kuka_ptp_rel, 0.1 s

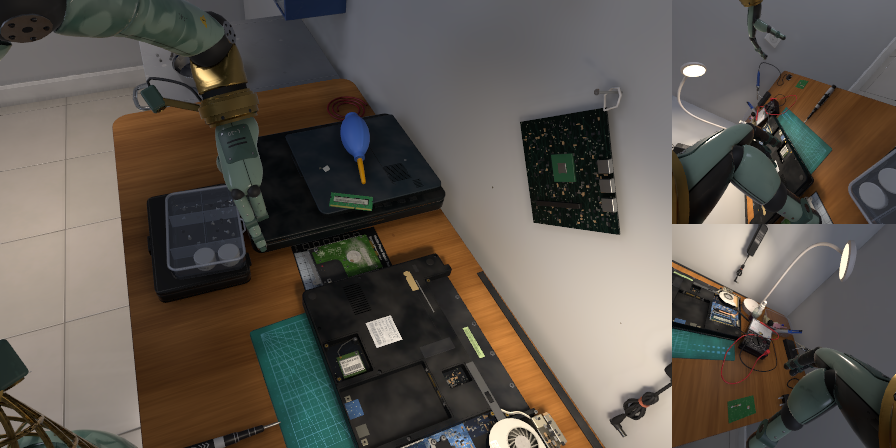R joints 130 -5 56 86 95 56 -91, 446 44 204, 0 0 -100, 100 0 0, 81, tips 13 -10 103, 18 89 104, 3 90 105. L joints 132 18 -63 99 -104 79 30, 322 391 162, 6 6 -100, -72 69 0, 60, tips 12 10 103, 13 -89 104, 5 -36 62. Torso joints 637. Camera 563 80 590, -25 61 -76, 91 42 4

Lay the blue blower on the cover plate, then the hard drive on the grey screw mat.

END
